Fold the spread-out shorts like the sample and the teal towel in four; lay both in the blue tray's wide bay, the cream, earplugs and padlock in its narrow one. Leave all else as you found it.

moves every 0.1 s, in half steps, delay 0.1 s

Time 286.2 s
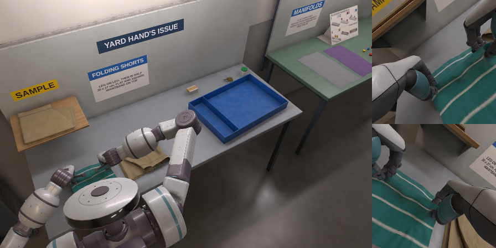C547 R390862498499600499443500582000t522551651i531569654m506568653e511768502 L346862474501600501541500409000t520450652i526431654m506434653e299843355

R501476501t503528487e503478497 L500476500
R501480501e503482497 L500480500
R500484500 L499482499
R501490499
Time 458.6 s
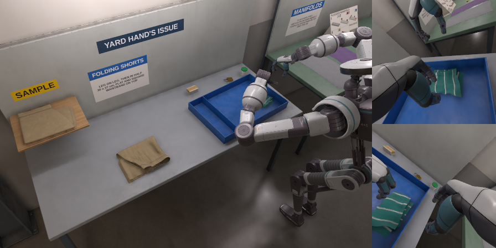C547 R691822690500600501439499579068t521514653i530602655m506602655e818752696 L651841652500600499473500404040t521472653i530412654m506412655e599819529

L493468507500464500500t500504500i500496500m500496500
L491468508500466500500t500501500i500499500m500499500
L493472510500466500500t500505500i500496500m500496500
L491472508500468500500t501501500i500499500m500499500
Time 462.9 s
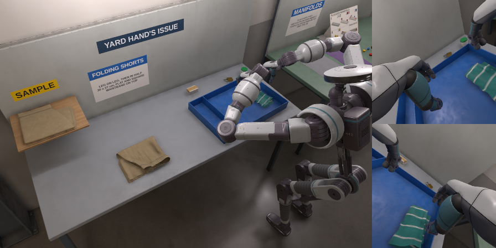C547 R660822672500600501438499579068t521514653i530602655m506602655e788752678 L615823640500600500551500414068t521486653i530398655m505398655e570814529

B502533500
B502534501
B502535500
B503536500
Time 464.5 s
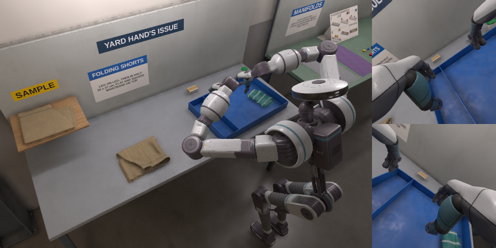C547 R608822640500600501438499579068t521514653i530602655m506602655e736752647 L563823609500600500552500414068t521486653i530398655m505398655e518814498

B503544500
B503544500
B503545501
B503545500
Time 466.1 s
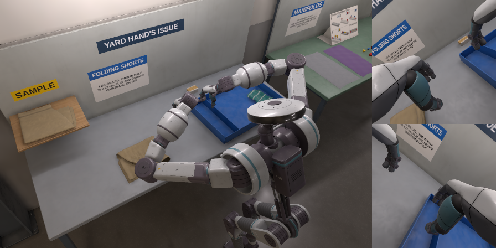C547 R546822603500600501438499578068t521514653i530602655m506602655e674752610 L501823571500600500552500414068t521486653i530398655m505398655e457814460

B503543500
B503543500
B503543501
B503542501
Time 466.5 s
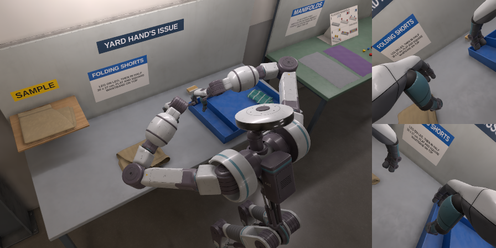C547 R531822594500600501438499578068t521514653i530602655m506602655e659752601 L486823562500600500552500414068t521486653i530398655m505398655e442814451

B503541500
B503540500
B503539500
B503538500
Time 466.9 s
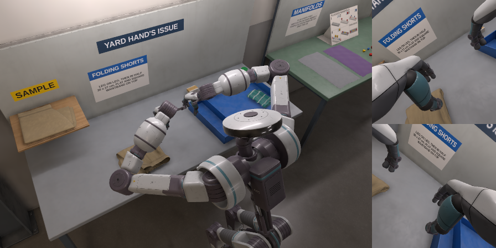C547 R517822585500600501438499578068t521514653i530602655m506602655e645752592 L472823553501600500552500415068t521486653i530398655m505398655e428814442

B502538500
B502538500
B502537501
B503535500
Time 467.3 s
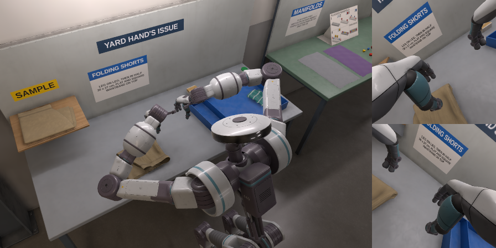C547 R504823577500600501438500578068t521514653i530602655m506602655e632752584 L459823545500600500552500415068t521486653i530398655m505398655e415814434

B503534500
B502533500
B502532501
B502531501
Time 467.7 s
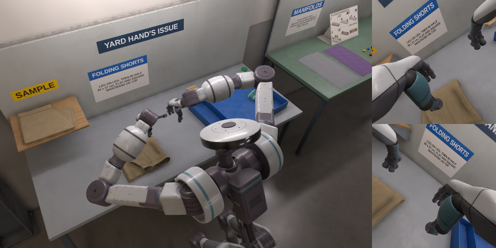C547 R492823570500600501438500578068t521514653i530602655m506602655e620752577 L447823538501600500552500415068t521486653i530398655m505398655e403814427

B502531500
B502530500
B502528500
B502526500
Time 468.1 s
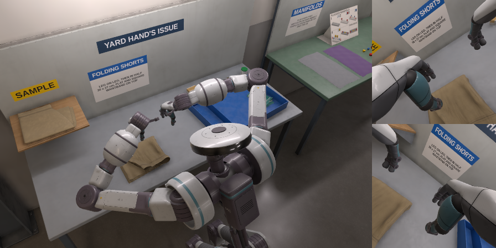C547 R481822563500600501438499578068t521514653i530602655m506602655e609752571 L436823531500600500552500415068t521486653i530398655m505398655e392814420

B502525500
B502524500
B501523500
B501522500
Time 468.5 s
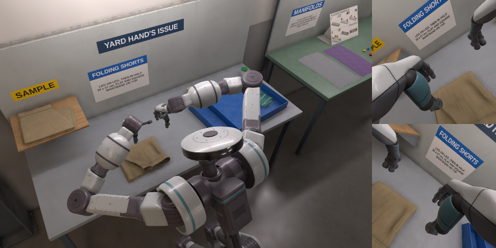C547 R473822558500600501438499578068t521514653i530602655m506602655e600752565 L427823526500600500552500415068t521486653i530398655m505398655e383814415

B501520500
B502519500
B501517500
B501516500
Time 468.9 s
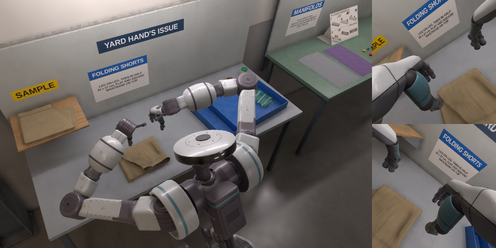C547 R465822553500600501438499578068t521514653i530602655m506602655e593752561 L420823522501600500552500415068t521486653i530398655m505398655e376814411

B501514500
B501513500
B501512500
B501511501
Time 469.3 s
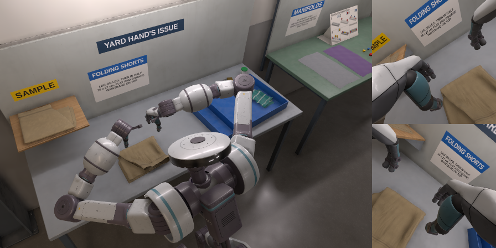C547 R460822550500600501438499578068t521514653i530602655m506602655e588752558 L415823519501600500552500415068t521486653i530398655m505398655e371814408

B501509500
B500507500
B500505500
B500504500
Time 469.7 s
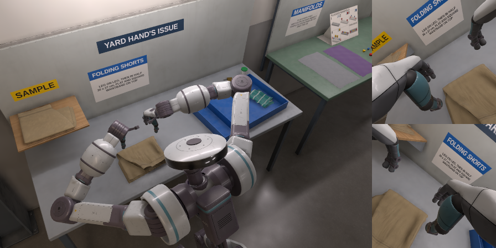C547 R457822548500600501438500578068t521514653i530602655m506602655e585752556 L412823517501600500552500415068t521486653i530398655m505398655e368814405

hold
B500502500
hold
hold
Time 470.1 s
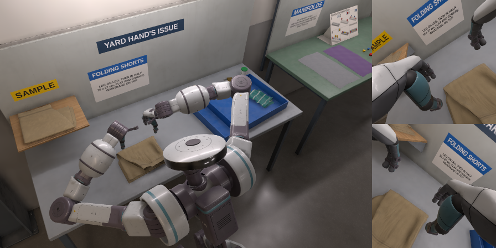C547 R456822548500600501438499578068t521514653i530602655m506602655e584752555 L411823516500600500552500415068t521486653i530398655m505398655e367814405

hold
hold
R495518510499500499500t500502500i500499500m500499500 L498518513499500499500t500498500i500502500m500501500
R491538519496500498500t501504500i500498500 L495538527496500498500t501495500
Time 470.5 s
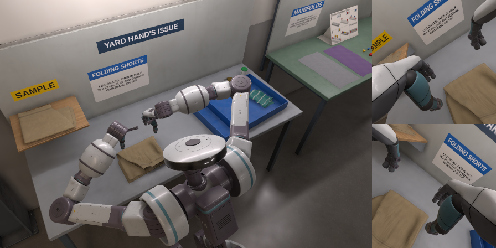C547 R456822548500600501438499578068t521514653i530602655m506602655e584752555 L411823516500600500552500415068t521486653i530398655m505398655e367814405

R485556528494500497500t501513499i499492499m500495499 L493556537494500497500t501488499i499507499m501504499
R483558532494502497500t500502500i500498500m500497500 L491558544494500497500t500497500i500502500m500503500
R483562532493502495500t500501500i500499500m500499500 L493562542496500496500t500499500i500501500m500501500
R482562530493500495500t500504500i500496500m500497500e477522508 L493564542493500495500t500495500i500505500m500503500
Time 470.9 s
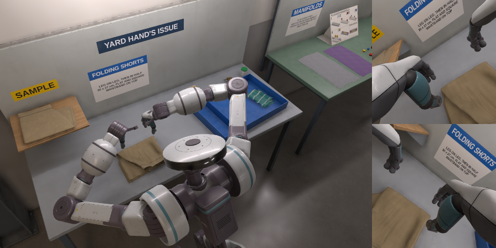C547 R453833553502600497438504579057t522521653i530598654m506598654e581756557 L410833523503600496552495415057t522479653i530402654m506401654e369818408

R483566529493500495500t499500500i500498500m500498500e471522507 L494564541493502495500t500499500i500503500
R483566529493500495500t500502500i500496500m500495500 L491564541493502495500t500496500i500503500m500502500e513518520
R486566526492502494500t500504500i500497500m500498500 L494566535493500495500t501487498i500508499m500506499e513518518
R486558524493502495500t501512498i500492499m500496499 L492558529496500496500t500499500i500502500m500502500
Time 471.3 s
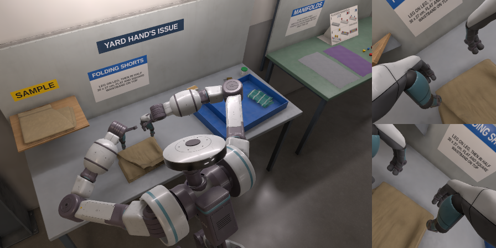C547 R450846558507599491438511578053t521522653i530595655m506595654e575761558 L408846531506599490551488415051t522476653i530405654m506404654e373823413

R492556515493502495500t500501500i500498500m500498500 L498556518496500496500t500501500
R495552507494500497500t500502500i500498500m500498500 L498552510494500497500t499498500i500502500m500502500
R499544501496500498500t500509499i500493499m500495500 L500544506496500498500t499503501i500501501
R501542501t500498500i500501500m500499500 L500540503m500502500
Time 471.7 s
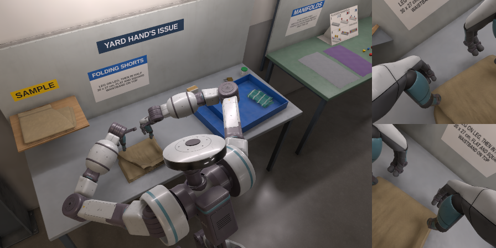C547 R448857561510599486439517578044t522527653i530591654m506593654e570766559 L408857534509599486551483416043t522472653i530409654m506407654e375826415

R501536501i500502500 L500536500
R500532500 L499532499
R499524499 L499526499
R500524500 L500524500
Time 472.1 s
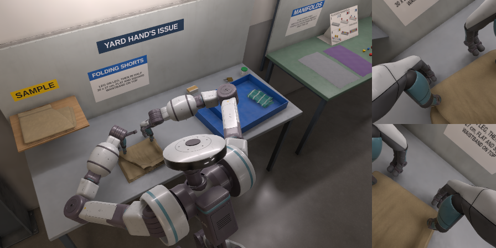C547 R449864561510599486440517578045t521526653i530591654m506592654e569770559 L407864534509599486551483415046t521475654i530409655m506408654e376830414

R500518500 L503518500
R500514500 L500514500
R500506500
hold
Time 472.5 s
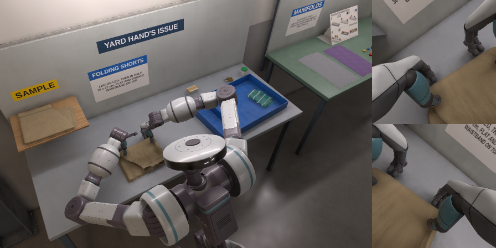C547 R449868561510599486440517578046t521525653i530591654m506592654e569773559 L408868534509599486551483415046t521475654i530409655m506408654e377831413

L500500500
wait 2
R500502500
R499504499 L500502500
R499506499 L500504500501500499500
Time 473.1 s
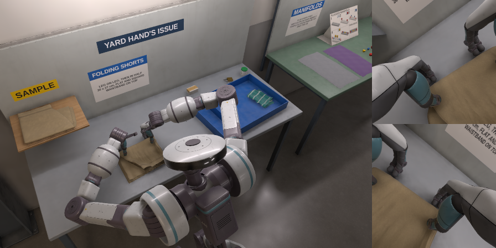C547 R449868561510599486440517578046t521525653i530591654m506592654e569773559 L408868534509599486551483415046t521475654i530409655m506408654e377832413

hold
R501504499 L500504500
R501504499 L501504499
R501506499
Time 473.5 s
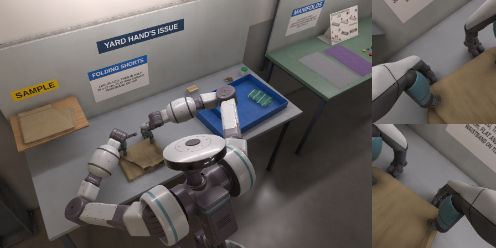C547 R449869561510599486440517578046t521525653i530591654m506592654e568773559 L408868534510599487551483415046t521475654i530409655m506408654e377832413

R500506500 L501504499
R499506499 L500504500
R500506500 L500506500
R501504499
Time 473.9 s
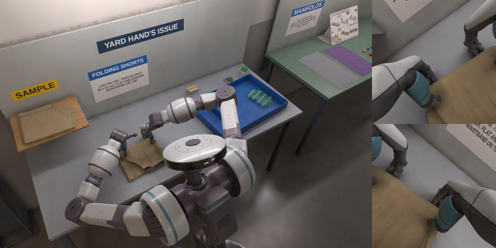C547 R449870561510599486440517578046t521525653i530591654m506592654e568774559 L408869534510599487551483415046t521475654i530409655m506408654e377832412

Rt500499501
Ri500501501
R500504500i500500501
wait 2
R501504499500500500500i500501500 L500502500
R503506497507500505500 L501504499505500506500
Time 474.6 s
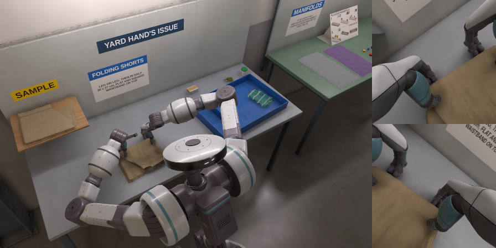C547 R449869561509599486440516578046t521525654i530590655m506592654e568774559 L408870534510599487551483415046t521475654i530409655m506408654e377833412

R502508496512500508500 L503506497511500509500
R503506497 L504508496510500507500
R501504499504500502500t500501499i500500501m500499500 Lt501498500i500501500m500501501
R500504500i500499500m500498500 L500506500m500502501
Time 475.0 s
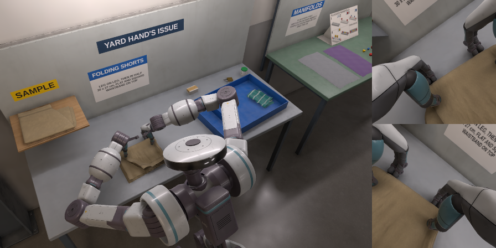C547 R449870560506600492439510579046t521525654i530591655m506592654e570775559 L408870534506599492551490415046t521475653i530409655m506408654e377834410

R501504499t500502500i500498500m500499501 L501506499t500498500i500503500m500501500
R503504497499500499500t501500500i500497499m500501500 L503504497499500499500t500499500
R504504499t501509499i500492498m500498499 L502504496t501494499i500505499m500502499
R503506497499500499500t502521496i500484497m500493498 L502504496t502484497i500511498m500506499
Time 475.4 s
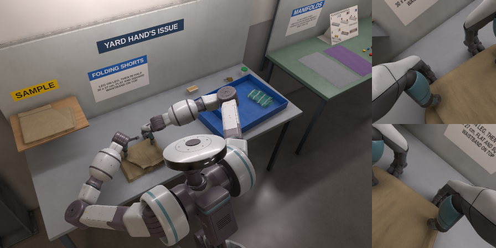C547 R449870560506599492439510579043t521527653i530589655m506591655e570775559 L408870534506599491551490415042t521473653i530412655m506410654e377834410

R504504499t503532491i500479494m500489497 L502504496499500499500t503473493i500517495m500510497
R503504497499500499500t503530491i500482495m500489497 L503504497t503468490i500520494m500511497
R503504500t503521493i500486496m500491498 L501504499497500500500t502475491i500517494m500510497
R504504499497500500500t502514495m500493499 L503504497497500500500t501484495i499513497m500507499
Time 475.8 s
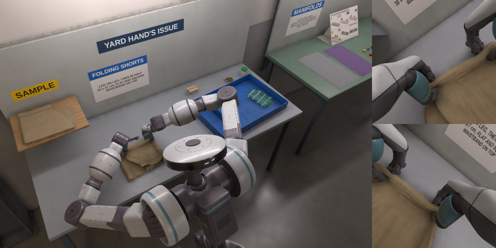C547 R450870559507599491439511578009t523548648i530574651m506581652e570775559 L409870533507599491551489415010t523453649i530425652m506419652e377834409

R504504499497500500500t502515495i499486496m501494499 L502504496496500498500i499513496m500506499
R504504496497500497500m501494499 L502504496t502484494i499514496m500506499
R503504497497500497500t501512497i499489497m500495500 L502506496497500497500t501486495i500513496
Rt500506498i500492498m500497500 Lt501492498i500509498m500503500
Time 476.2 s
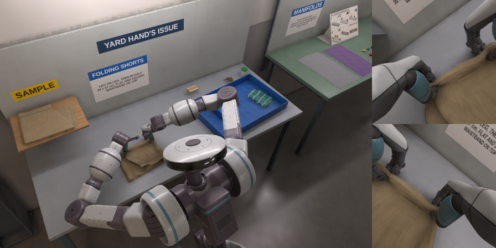C547 R450870559507599489439513578006t523549649i530573652m506577652e570775559 L409870532507599489551487415006t523451649i529426652m506423652e377834410

Rt500502500i500494500m500499501 Lt500497500i500506499m500501501
R503504500t499500501i500496500 Lt500500501i500504500
Rt499498501i500498500m500500501 Lt499502501i500503500
Rt499498501 Lt499502501i500502500m500501500
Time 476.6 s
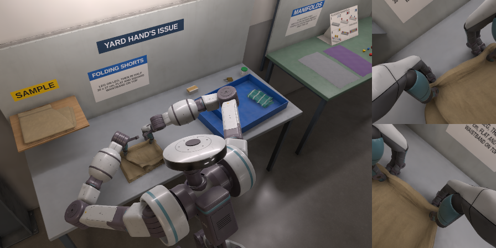C547 R450870558508599488439514578008t523546651i530573654m506577653e570775559 L410870532508599489551486415008t523453651i530426653m505423653e377834410

Rt499497501i500499500 Lt499503501i500501500m500500501
Rt499497501i500499500 L500504500t499503501
Rt499496501
Ri500499500 Lt499503501i500501500
Lt500502501
Rt500502500i500497499m500498500 Lt500497499i500504499m500502499
Rt500508498i500493498m500496499 Lt501491498i500507498m501504499
Rt501512497i500490497m500495499 Lt501489497i500508497m501504498
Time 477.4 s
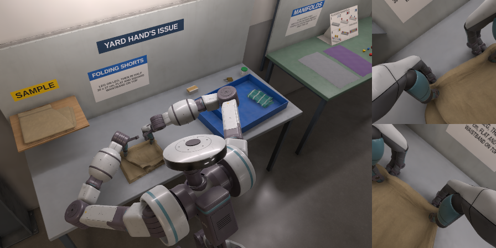C547 R450870558508599488439514578011t522543652i530573654m506577654e570775559 L410870532508599488551486415012t522457652i530426654m505423654e377834410

Rt501513496i499490497m500495498 Lt501488497i500508498m500504499
Rt502522492i499485494m500493497 Lt502480492i499514495m500506497
Rt502525490i499483493m500492497 Lt503473489i499518493m500508497
Rt503527489i500482493m500492497 Lt503472488i499518492m501509496
Rt503527488i500481492
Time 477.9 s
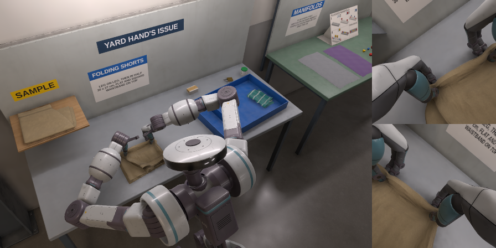C547 R450870558508599488439514578005t522546651i530570653m506572653e570775559 L410870532508599488551486415005t522454652i529429653m506427653e377834410

Rt503528488i499481492m501492497 Lt503472488i500519492
Lm500508497
Ri498480492
R500504503t503528488m500492497 L499504501
Rt503529488
Ri499480491m500491496
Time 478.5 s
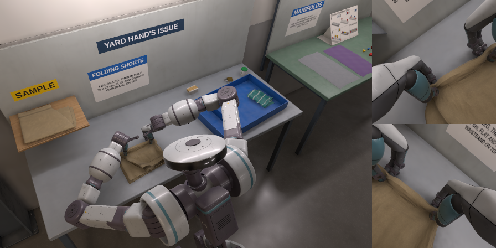C547 R450870558508599488439514578004t523546652i530570654m506571653e570775559 L410870532508599488551486415005t522454652i530429653m506428653e377834410

R501504501i498479491
Ri498479491
hold
hold
Rt503530488
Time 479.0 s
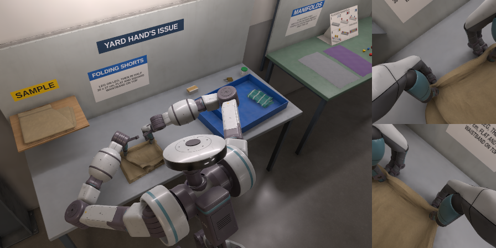C547 R450870558508599488439514578004t522546652i529570654m505571653e570775559 L410870532508599488551486415004t522454652i530429653m506428653e377834410

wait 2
Ri500478491m501491497
R501504501 L500502500
R501496501499500499500t503530487m501490496 L500494500497500500500
R501486501497500497500 L500486500496500498500
R501478501497500497500t504531487i501477491 L500476500496500498500
